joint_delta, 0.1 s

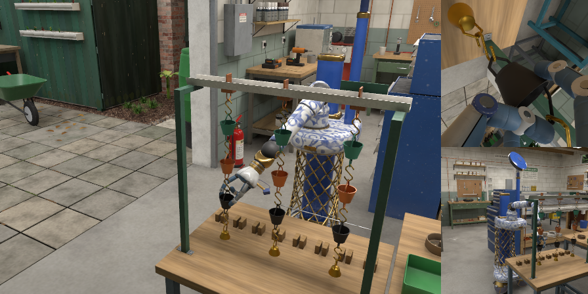R joints -21 73 -39 72 35 2 11, 792 -100 213, 66 -37 -65, 61 -25 76, 48, tips 0 29 102, 32 14 149, -31 12 149. Torso joints 571. Base. Camera 1873 475 910, -81 -46 -37, -49 87 0

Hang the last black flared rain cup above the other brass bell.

R512492524505494480490485t500500500i486498497m514499497 B500500500
